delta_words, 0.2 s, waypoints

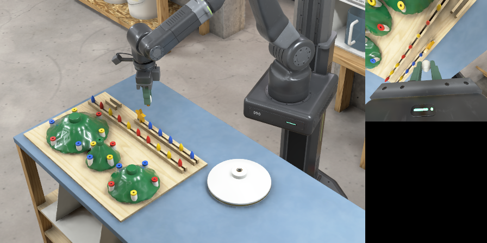R -164 1165 1573, 0 100 0, 6 0 100, 22. Base. Camera 1298, -3 63 78, 100 4 0

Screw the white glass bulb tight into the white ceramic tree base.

R right 37 up 9 near 36 ccw 7 close 6 B500500500
